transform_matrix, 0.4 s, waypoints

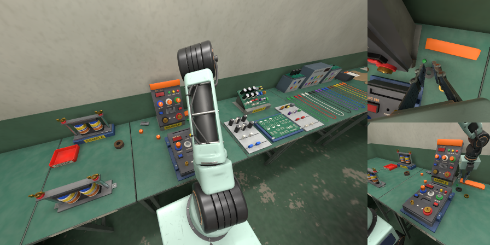R 591 -203 76, 26 12 -96, 40 -92 -1, 23. Base. Camera -5 105 681, 64 -26 -72, -37 -93 0
matrix: 0.881 0.398 0.256 0.591 0.379 -0.917 0.121 -0.203 0.283 -0.010 -0.959 0.076; gripper: 0.023
base: 0.000 0.000 0.000

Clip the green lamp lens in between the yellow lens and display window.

matrix: 0.812 0.515 0.274 0.606 0.485 -0.857 0.175 -0.181 0.325 -0.009 -0.946 0.058
